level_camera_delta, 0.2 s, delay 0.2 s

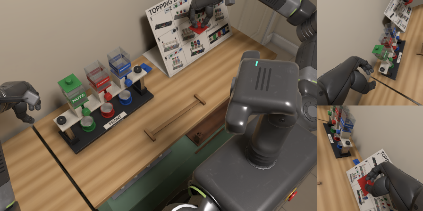R 147 661 823, 0 100 0, -97 0 23, 9, tips 15 34 124, 23 57 125, 6 58 125, -10 43 56, -22 42 51. L -333 586 379, 2 100 -1, 6 -1 -100, 25, tips 15 -27 124, 24 -67 126, 6 -67 125, -10 -41 66, -22 -40 59. Base. Camera 905, -1 83 56, 100 1 0

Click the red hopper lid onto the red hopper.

R418463442500501500491t501519493i498491496m500489495r500499500l501499501 L479509454501494502499t500500500m500500500r500500500l501501501 B500500500
